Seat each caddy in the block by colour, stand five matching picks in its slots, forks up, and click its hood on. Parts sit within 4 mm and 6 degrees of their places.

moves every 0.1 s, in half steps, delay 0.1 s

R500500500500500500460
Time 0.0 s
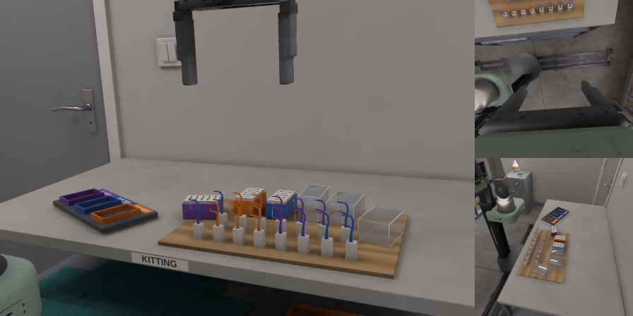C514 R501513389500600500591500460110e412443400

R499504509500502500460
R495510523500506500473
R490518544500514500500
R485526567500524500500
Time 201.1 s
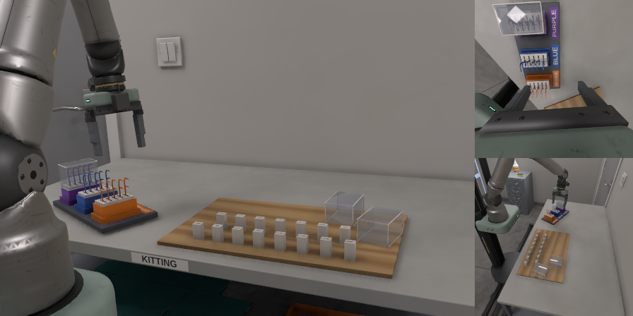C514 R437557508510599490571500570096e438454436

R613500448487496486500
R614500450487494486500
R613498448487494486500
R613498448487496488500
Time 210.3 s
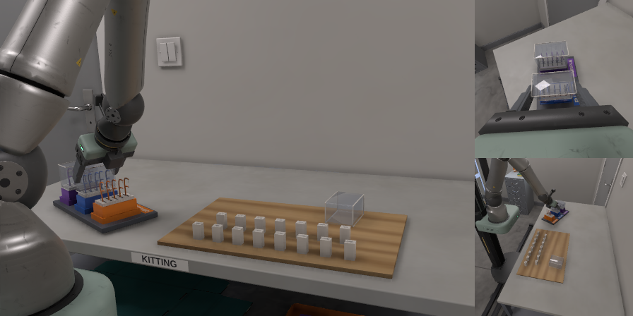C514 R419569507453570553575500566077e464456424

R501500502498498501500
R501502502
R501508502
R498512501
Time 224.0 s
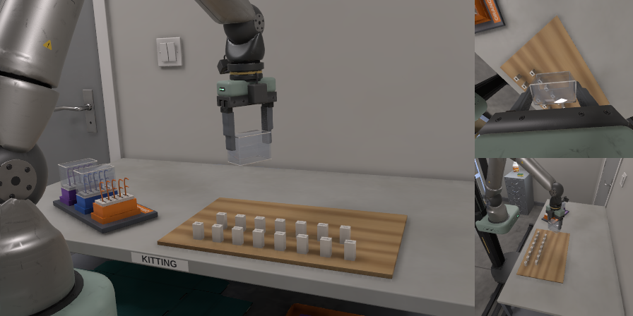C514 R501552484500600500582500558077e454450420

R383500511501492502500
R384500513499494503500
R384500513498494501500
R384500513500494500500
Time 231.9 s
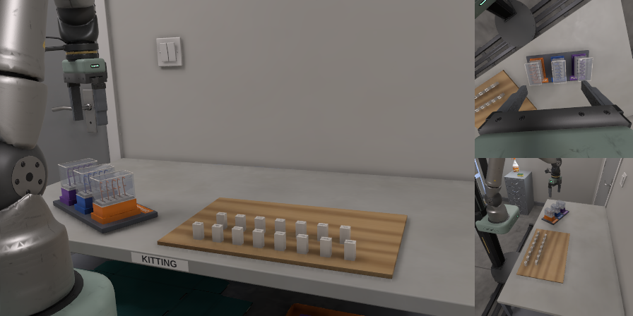C514 R420539504500600499434501575110e436447421

R489500512503500501500
R494500506
R498500501500500500500
R500500500
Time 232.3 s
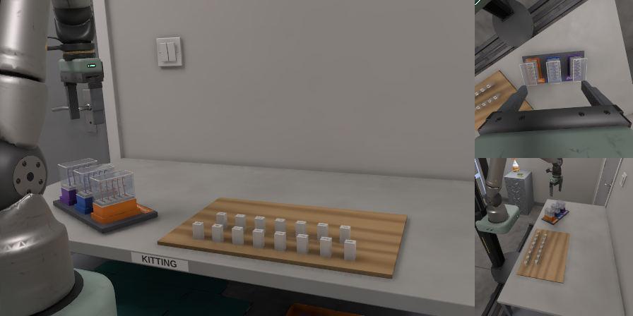C514 R418539506500600500434500575110e436448423

hold
hold
R507502491499516503482
R516502480497534503500
R529504467498558505500
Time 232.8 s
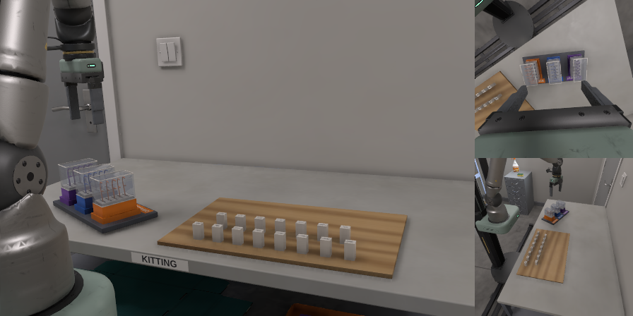C514 R419539505499600499437500578098e436448423

R537508460498578507500
R540516456497586510500
R537526460498590511500
R532538465500592511500
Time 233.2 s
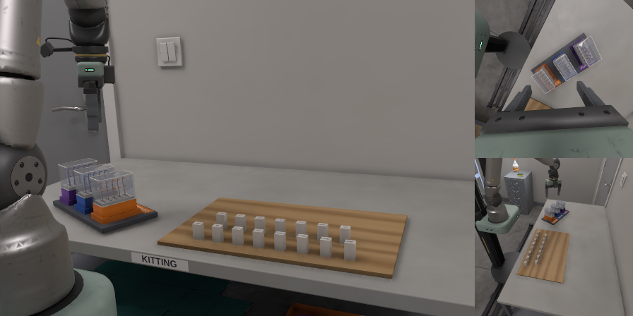C514 R426541497493600499486500599092e435445415

R526546472503590509500
R519552483503586508500
R512552492505578507500
R505548496504556505500
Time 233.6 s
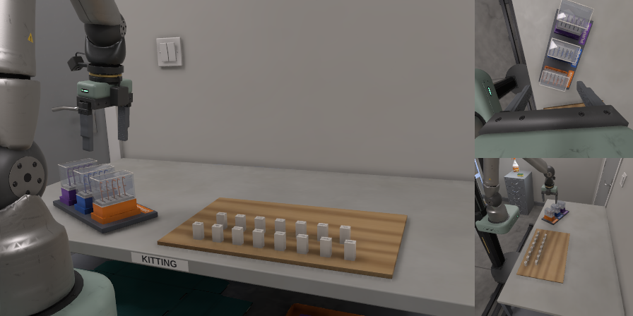C514 R432551491488599508552500585092e434444411

R503538497501532502500
R500526500500514500500
R499518503
R500512500
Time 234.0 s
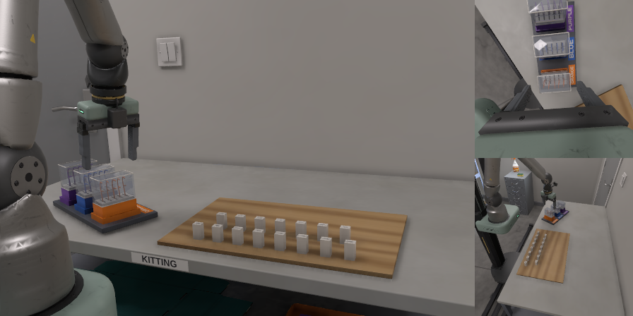C514 R433560491489599513575500566092e435445413

hold
R500502500
hold
R500500500
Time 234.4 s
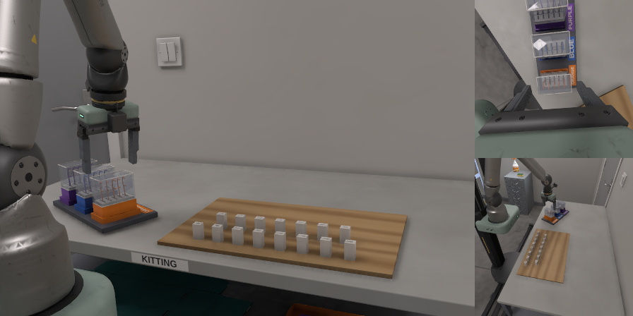C514 R433561491489599513575500566092e436445414

hold
R500502500
R500516500501498502500
R501530497
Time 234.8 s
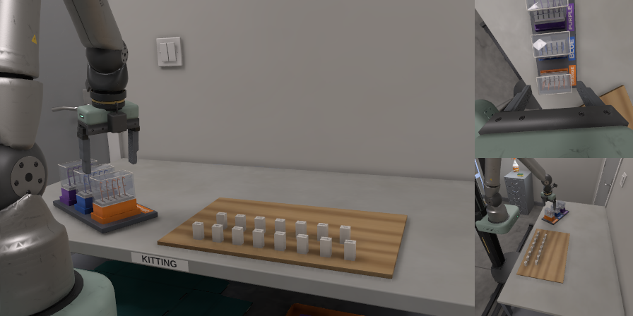C514 R433561491489599513575500566092e436445414

R502540499
R500542500
R498534501
R500524500
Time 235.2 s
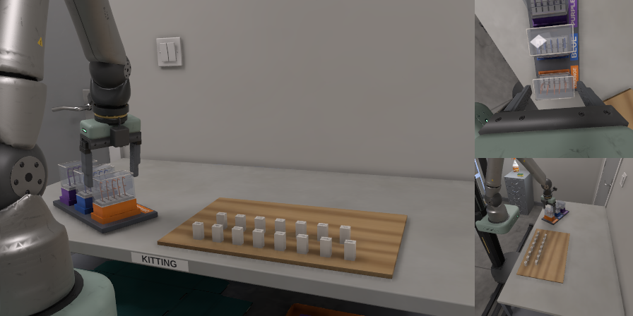C514 R433569491488598513574501567092e438447420

R500512500
hold
hold
R500500500500500500481
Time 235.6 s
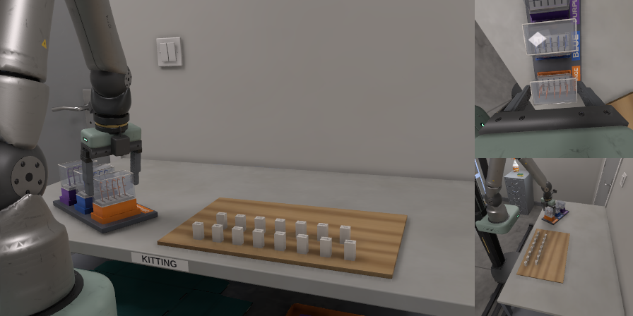C514 R433573491488598513574501567092e439448422

hold
hold
hold
R500498500
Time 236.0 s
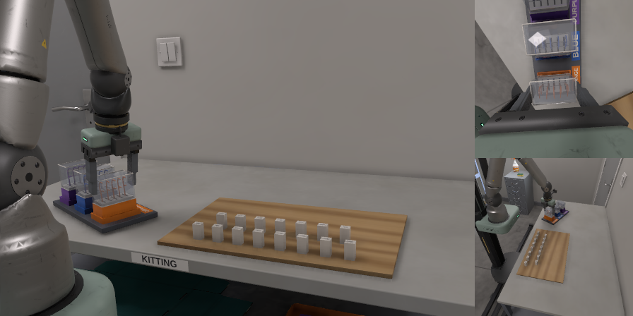C514 R433573491488598513574500567077e439448422

R500490500
R500480500
R500472500
R500470500
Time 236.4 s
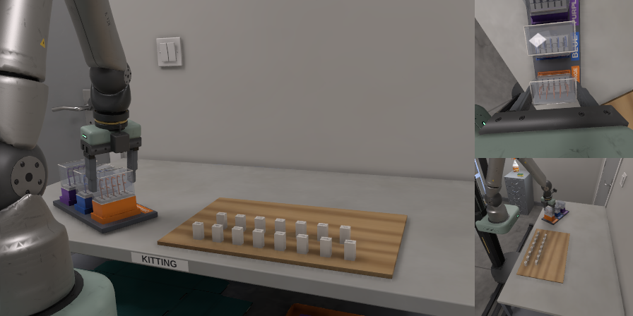C514 R433570491488598513574500567077e438447421

R500474500
R500482500499500498500
R498492501488500491500
R497500503479500482500
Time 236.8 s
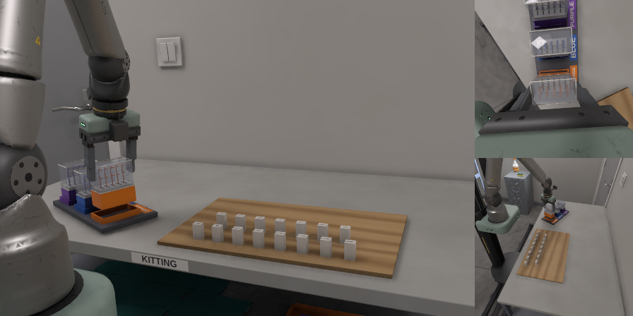C514 R433565491488599513574500567077e437446417

R496504506469500471500
R495502504460500465500
R496502506457500462500
R498502505457500462500
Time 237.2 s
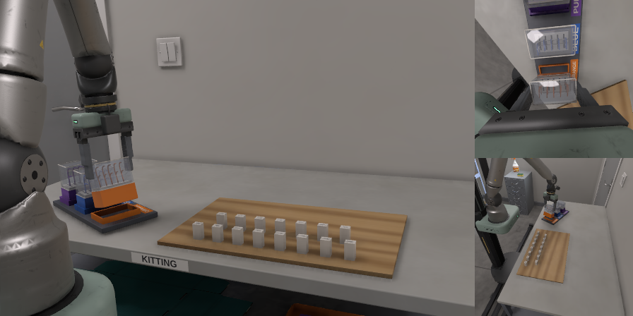C514 R432565491508599490574501567077e433450427

R496500506462500464500
R495498504468500469500
R496498501476500479500
R499498503483500489500
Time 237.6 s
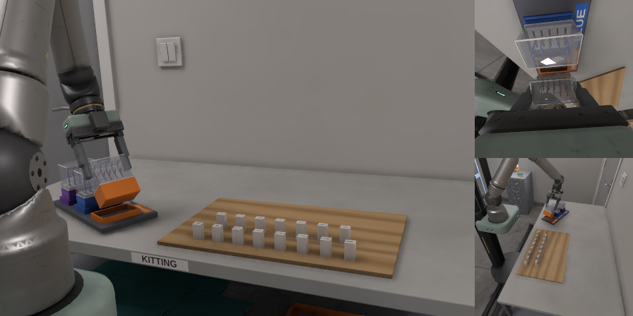C514 R431565492533587463575500567077e427459444

R503496501491504505500
R504496499495508523500
R506492498497512539500
R506490500496516548500
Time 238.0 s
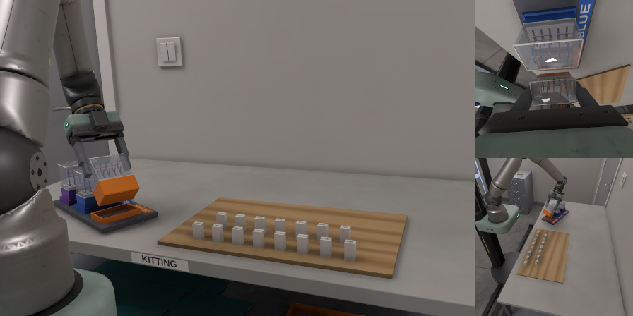C514 R431565493530584454576508564077e428462448

R507488502494518551500
R507488502496518550500
R505488502499516545500
R504488501499512539500
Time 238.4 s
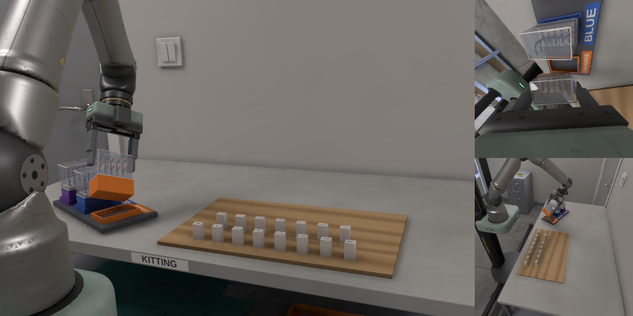C514 R433562493491586450575539554077e441462447

R503492501499508528500
R503496501501506515500
R501498497508500497500
R498502494516496480500
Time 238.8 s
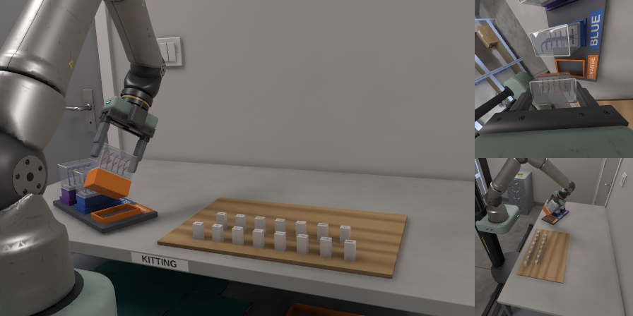C514 R433560493469582451569554549077e448463446

R495504493524492466500
R496504495529490460500
R496502495532488459500
R496500495534488458500
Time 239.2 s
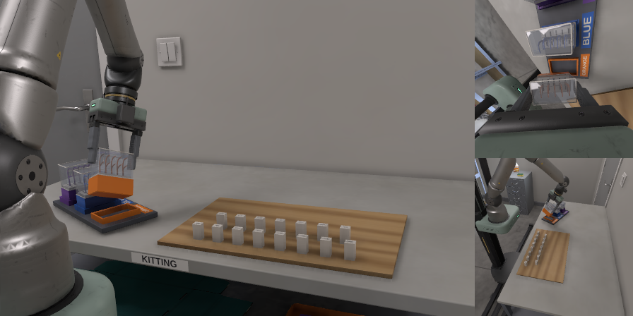C514 R433561492491593465575529559077e440456438

R494498496536490458500
R494498496537490460500
R494498496536488462500
R494496496536488462500
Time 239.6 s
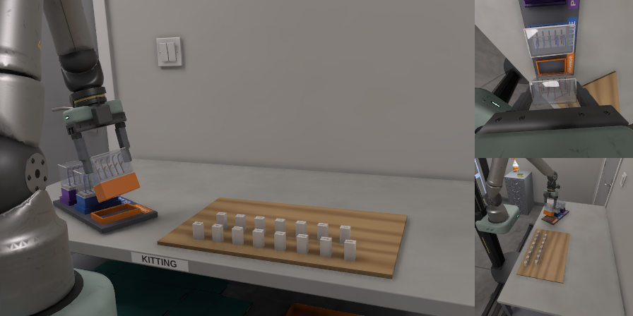C514 R432561491523597493572488568077e429448425

R495494498534490465500
R495494498530492470500
R496496499522496479500
R497498499515498488500
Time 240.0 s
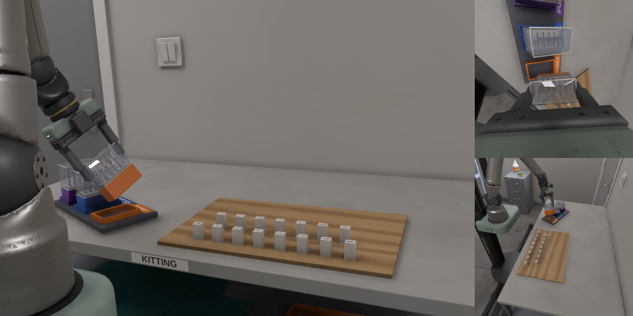C514 R431561490547586519559453566077e423446418

R502502499504498505500
R504506501496500520500
R506508500493500528500
R504508501492500532500
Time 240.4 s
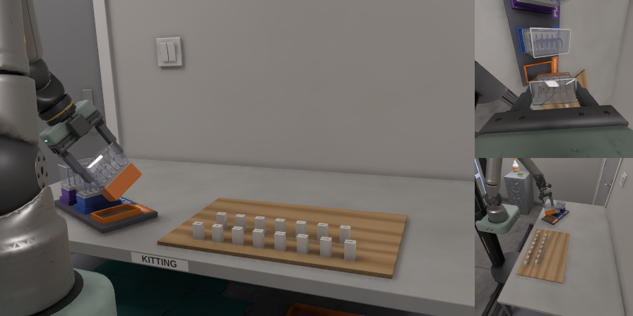C514 R431561490544586524560452564077e423445416

R504508501491500535500
R504508501492500537500
R504508501494500536500
R504506501495500534500
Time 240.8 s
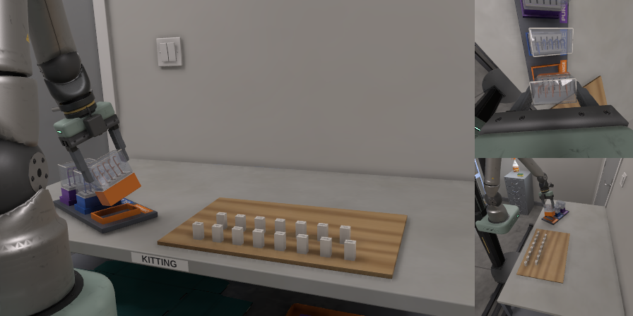C514 R432563490520596518570473566077e428445414

R503506501495500534500
R503504503496500531500
R503502501496500525500
R500502500497500516500
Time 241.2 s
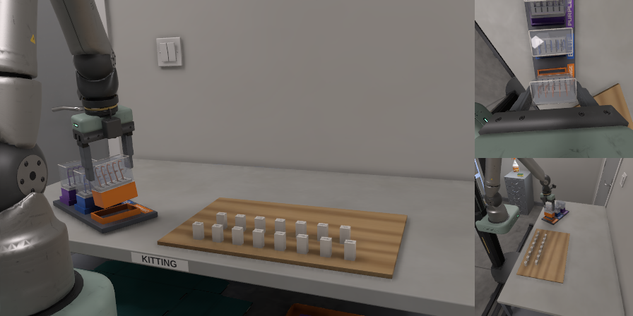C514 R432564491496599514574494567077e434445415

R500508500499500509500
R500514500
R500516500
R500514500
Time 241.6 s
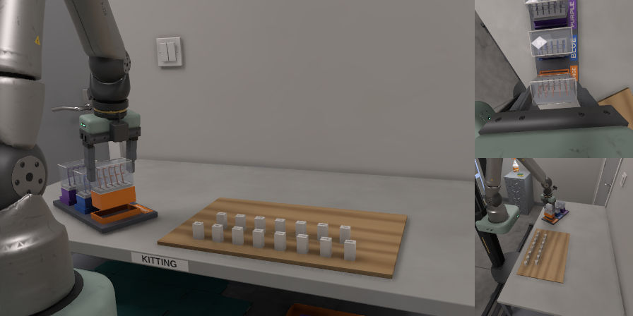C514 R433566491487598513574501567077e437446418

R500510500
R500506500
hold
hold
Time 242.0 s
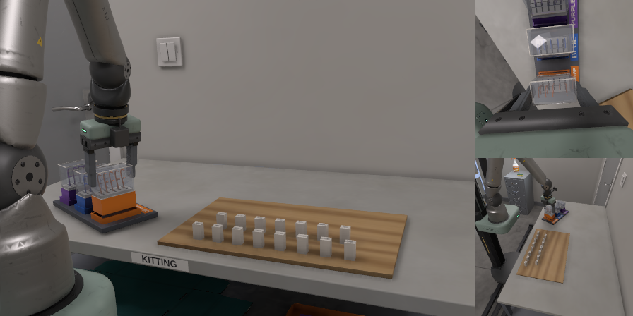C514 R433569491487598513574501567077e437447419

hold
R499504498
R499510498
R500512500
R500510500
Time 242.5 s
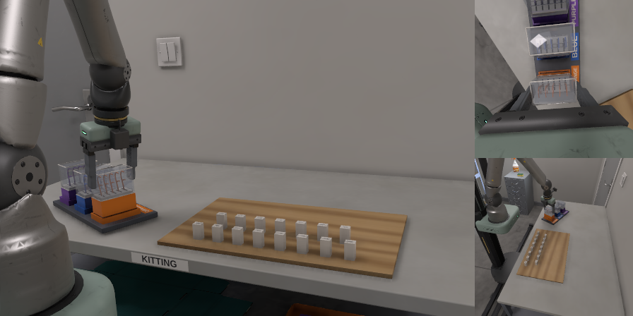C514 R433570490487598513574501567077e438447420

R499512498
R499512498500500500500
R500510500
R500508500
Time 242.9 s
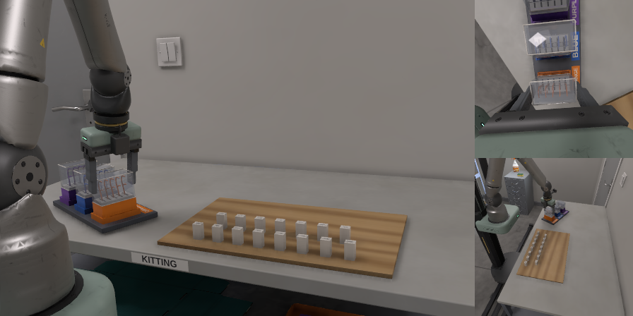C514 R433572491488598514574500567077e438448422

hold
R499506498
hold
hold
R500500500
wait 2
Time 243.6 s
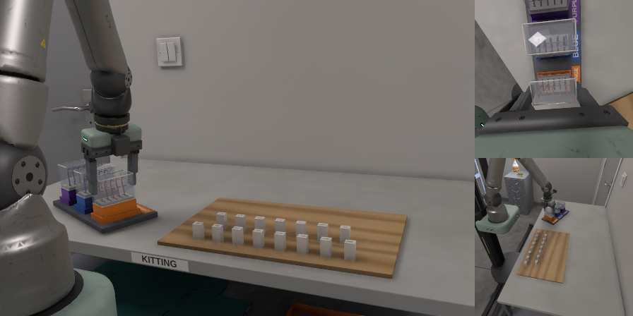C514 R433573491488598513574501567077e438448422

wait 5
R500500500500500500514
hold
hold
hold
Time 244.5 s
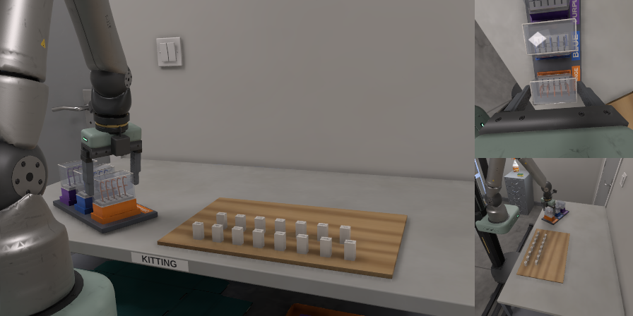C514 R433573491488598513574501567091e438448422

R500498500
R500486500
R498468501
R496442501
R491426510
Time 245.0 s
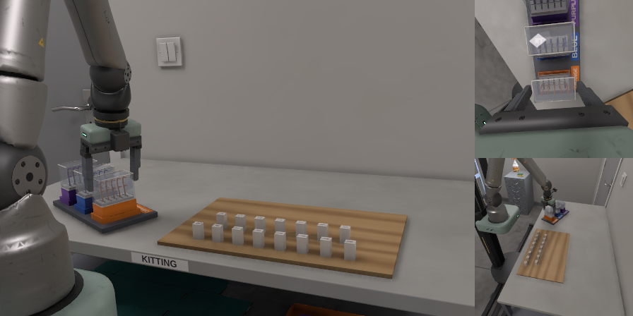C514 R433569491488598513574500567091e437447420

R476430528
R461450547499500498500
R451476560
R450500562
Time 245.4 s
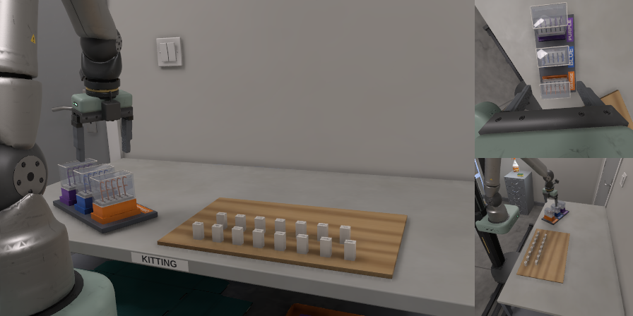C514 R427555496488598513574500567091e434445415

R461520547
R476528528
R489528512
R499522504
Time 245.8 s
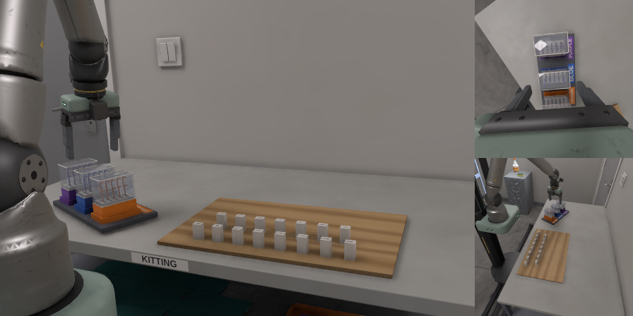C514 R419558506489599513574500567091e434449425

R502514499
R500506500
R500504500
hold
